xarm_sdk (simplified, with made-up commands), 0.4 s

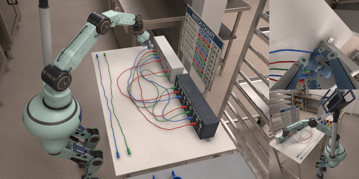R 594 381 56, 42 0 -91, 91 0 42, 14, tips 0 28 100, 9 2 147, -9 2 147. Base. Camera 131 -1050 1037, 18 71 -68, 97 -24 0
arm.set_servo_cartesian([593.7, 381.4, 55.7, 155.3, -0.1, 89.9])
arm.set_gripper_position(86)
arm.move_thumb(0.0, 28.1, 100.3)
arm.move_index(8.7, 1.6, 147.0)
arm.move_middle(-8.7, 1.5, 146.9)
base.move(0.0, 0.0, 0.0)

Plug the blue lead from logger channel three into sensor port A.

arm.set_servo_cartesian([606.8, 380.5, 57.4, 154.9, 0.1, 89.9])
arm.set_gripper_position(95)
arm.move_thumb(0.0, 28.1, 100.2)
arm.move_index(4.6, 10.1, 146.2)
arm.move_middle(-3.7, 10.9, 146.1)
base.move(0.1, 0.0, 0.0)
